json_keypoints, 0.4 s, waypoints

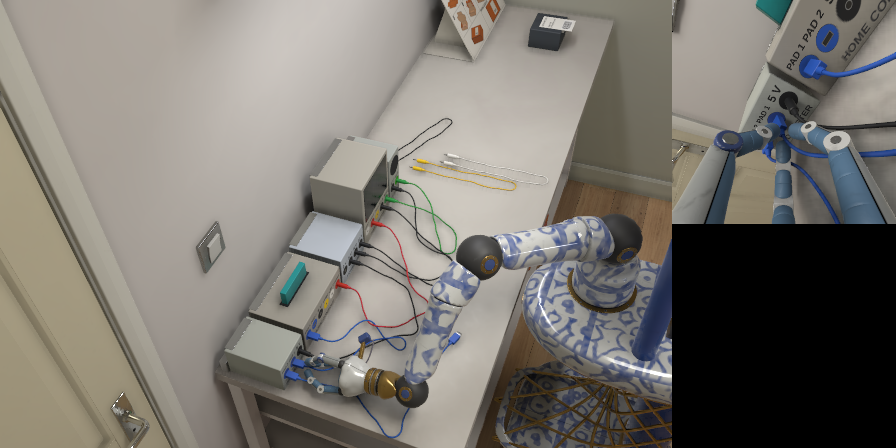R 622 447 864, 98 1 -18, -18 -1 -98, 13, tips 0 -14 147, 12 8 147, -13 7 147. Base. Camera 68 1230 2287, 35 -61 -71, -90 -43 -8
{"arm": {"points": [504.3, 445.8, 886.4, 625.3, 447.1, 880.4, 619.3, 446.9, 848.2], "thumb": [0.0, -13.8, 146.7], "index": [12.2, 7.7, 146.8], "middle": [-13.4, 6.7, 147.1]}, "base": [0.0, 0.0, 0.000]}

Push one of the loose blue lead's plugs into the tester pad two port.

{"arm": {"points": [506.0, 447.7, 888.0, 625.8, 448.8, 875.8, 622.1, 448.6, 856.1], "thumb": [0.0, -9.4, 145.7], "index": [6.4, 3.6, 144.9], "middle": [-6.4, 3.6, 145.1]}}
